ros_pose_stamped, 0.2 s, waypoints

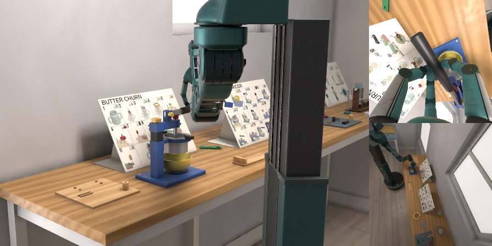R 120 -599 246, 15 -14 -98, 23 97 -10, 13, tips 0 -6 151, 28 16 152, -5 3 152. Base. Camera 215 1206 567, -4 -98 -21, -100 4 0
pose: {position: {x: 0.1195, y: -0.5990, z: 0.2462}, orientation: {x: 0.113, y: 0.988, z: -0.061, w: 0.085}}
gripper: {position: 0.0133}
thumb: {thumb_x: 0.0000, thumb_y: -0.0064, thumb_z: 0.1513}
index: {index_x: 0.0282, index_y: 0.0163, index_z: 0.1517}
middle: {middle_x: -0.0051, middle_y: 0.0030, middle_z: 0.1519}
base: {forward: 0.0000, left: 0.0000, turn_left: 0.000}

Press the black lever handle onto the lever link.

pose: {position: {x: 0.1235, y: -0.5950, z: 0.2463}, orientation: {x: 0.113, y: 0.988, z: -0.059, w: 0.086}}
gripper: {position: 0.0107}
thumb: {thumb_x: 0.0000, thumb_y: 0.0144, thumb_z: 0.1375}
index: {index_x: -0.0005, index_y: -0.0005, index_z: 0.1368}
middle: {middle_x: 0.0226, middle_y: -0.0129, middle_z: 0.1281}
